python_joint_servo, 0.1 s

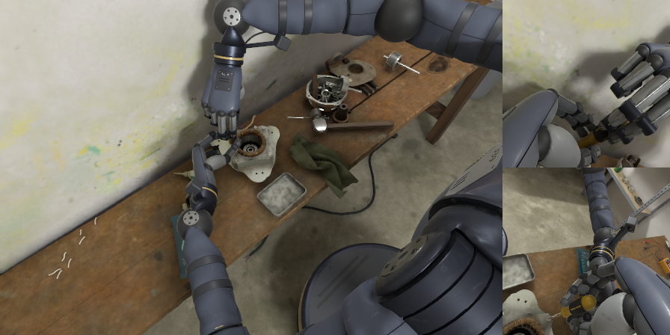R joints 83 -6 -83 45 115 -81 -78, 536 134 193, 2 0 -100, -59 81 -1, 33, tips 15 23 124, 24 71 125, 6 71 125, -10 41 65, -21 39 59. L joints 10 42 -26 95 135 -27 -8, 537 143 149, 6 -100 -7, -100 -5 -3, 14, tips 15 -31 124, 24 -59 125, 7 -60 125, -11 -43 56, -22 -42 51. Torso joints 625. Base. Camera 137 405 783, 41 -33 -85, -66 -75 -3
right.servo_j([1.450, -0.107, -1.443, 0.790, 2.000, -1.415, -1.366])
right.gripper.move(0.033)
right.move_thumb(0.015, 0.023, 0.124)
right.move_index(0.024, 0.071, 0.125)
right.move_middle(0.006, 0.071, 0.125)
right.move_ring(-0.010, 0.041, 0.065)
right.move_little(-0.021, 0.039, 0.059)
left.servo_j([0.177, 0.730, -0.457, 1.657, 2.355, -0.472, -0.145])
left.gripper.move(0.014)
left.move_thumb(0.015, -0.031, 0.124)
left.move_index(0.024, -0.059, 0.125)
left.move_middle(0.007, -0.060, 0.125)
left.move_ring(-0.011, -0.043, 0.056)
left.move_little(-0.022, -0.042, 0.051)
torso.move(0.625)
base.move(0.000, 0.000, 0.000)

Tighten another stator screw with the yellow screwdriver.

right.servo_j([1.462, -0.219, -1.432, 0.592, 2.003, -1.564, -1.590])
right.gripper.move(0.032)
right.move_thumb(0.015, 0.022, 0.124)
right.move_index(0.024, 0.070, 0.125)
right.move_ring(-0.010, 0.041, 0.066)
right.move_little(-0.021, 0.039, 0.060)
left.servo_j([0.178, 0.730, -0.459, 1.658, 2.354, -0.470, -0.144])
left.gripper.move(0.000)
left.move_thumb(0.017, -0.043, 0.120)
left.move_index(0.023, -0.054, 0.123)
left.move_middle(0.006, -0.054, 0.123)
left.move_ring(-0.011, -0.044, 0.055)
